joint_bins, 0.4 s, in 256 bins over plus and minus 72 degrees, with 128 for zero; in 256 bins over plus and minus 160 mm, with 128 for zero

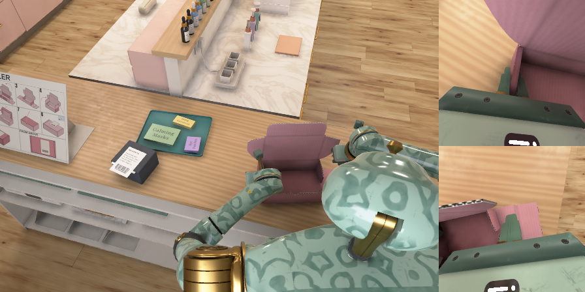R joints 78 42 -80 107 83 -97 94, 546 -183 97, 39 0 -92, 0 -100 0, 0. L joints 38 17 -51 104 33 -101 84, 542 87 24, 64 0 -77, 0 -100 -1, 9. Torso joints 299. Base. Camera -141 220 1007, 64 1 -76, -1 -100 -2

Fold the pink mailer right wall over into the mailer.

119 143 132 123 124 145 104 0 128 128 128 128 128 128 128 0 128 128 128 128
